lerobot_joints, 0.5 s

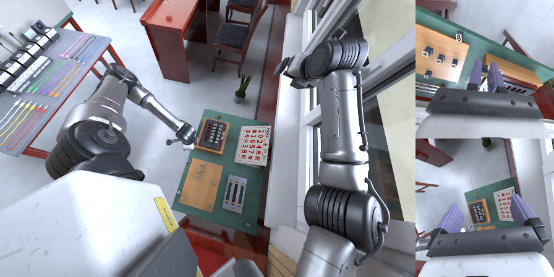R joints 79 -12 -59 57 56 -77 28, 632 206 517, 35 45 -82, 57 -80 -19, 94. L joints 28 68 -84 123 38 -63 33, 248 322 117, 0 0 -100, 57 82 0, 16. Torso joints 511. Base. Head 57 68. Camera 191 48 875, 20 31 -93, 84 -54 0
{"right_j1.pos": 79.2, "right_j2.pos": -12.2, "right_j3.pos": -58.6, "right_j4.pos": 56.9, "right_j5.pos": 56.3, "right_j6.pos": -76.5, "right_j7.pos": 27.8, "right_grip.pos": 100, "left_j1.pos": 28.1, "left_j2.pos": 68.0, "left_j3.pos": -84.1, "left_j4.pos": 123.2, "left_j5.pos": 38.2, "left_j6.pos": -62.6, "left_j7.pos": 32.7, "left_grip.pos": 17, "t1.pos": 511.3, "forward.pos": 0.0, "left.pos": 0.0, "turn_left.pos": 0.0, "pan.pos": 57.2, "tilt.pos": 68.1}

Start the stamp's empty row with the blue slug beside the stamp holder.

{"right_j1.pos": 79.2, "right_j2.pos": -12.3, "right_j3.pos": -58.6, "right_j4.pos": 56.8, "right_j5.pos": 56.3, "right_j6.pos": -76.6, "right_j7.pos": 27.8, "right_grip.pos": 100, "left_j1.pos": 39.0, "left_j2.pos": 67.4, "left_j3.pos": -87.4, "left_j4.pos": 121.1, "left_j5.pos": 47.4, "left_j6.pos": -64.2, "left_j7.pos": -17.5, "left_grip.pos": 8, "t1.pos": 511.2, "forward.pos": -0.1, "left.pos": 0.0, "turn_left.pos": 0.0, "pan.pos": 57.2, "tilt.pos": 68.1}
